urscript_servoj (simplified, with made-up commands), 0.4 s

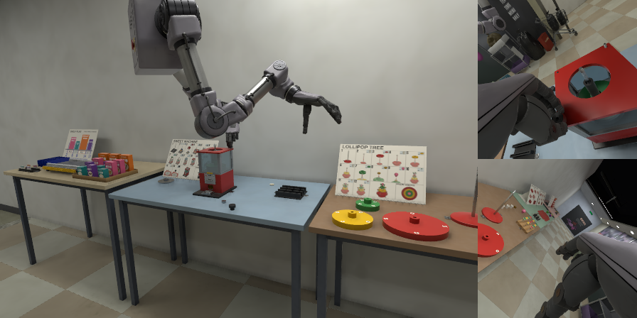R joints 5 12 122 146 92 -150, 479 -353 434, 5 -39 -92, 70 -64 30, 96, tips 15 -12 123, 26 105 124, 5 106 125, -16 106 122, -40 102 103. L joints 35 24 45 43 -112 -138, 440 436 270, 0 0 -100, 57 82 0, 15, tips 15 -32 124, 22 -61 125, 5 -63 125, -12 -43 56, -28 -40 51. Torso joints 775. Base. Camera -170 -1156 524, 38 91 -20, 92 -39 -4
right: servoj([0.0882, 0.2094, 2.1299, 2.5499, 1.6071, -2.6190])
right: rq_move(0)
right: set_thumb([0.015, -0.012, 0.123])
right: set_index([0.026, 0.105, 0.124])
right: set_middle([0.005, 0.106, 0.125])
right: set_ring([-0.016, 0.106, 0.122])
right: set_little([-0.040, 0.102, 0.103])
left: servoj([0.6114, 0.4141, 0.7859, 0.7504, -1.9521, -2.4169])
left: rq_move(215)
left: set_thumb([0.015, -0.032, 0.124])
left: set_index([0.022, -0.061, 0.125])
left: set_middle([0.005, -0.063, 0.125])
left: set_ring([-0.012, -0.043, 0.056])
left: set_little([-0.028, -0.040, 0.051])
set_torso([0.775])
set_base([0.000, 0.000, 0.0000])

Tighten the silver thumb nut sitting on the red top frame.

left: servoj([0.5792, 0.4346, 0.8364, 0.8232, -1.9298, -2.3077])
left: rq_move(212)
left: set_thumb([0.016, -0.032, 0.124])
left: set_index([0.022, -0.062, 0.125])
left: set_middle([0.005, -0.064, 0.125])
left: set_ring([-0.012, -0.042, 0.055])
left: set_little([-0.027, -0.040, 0.051])
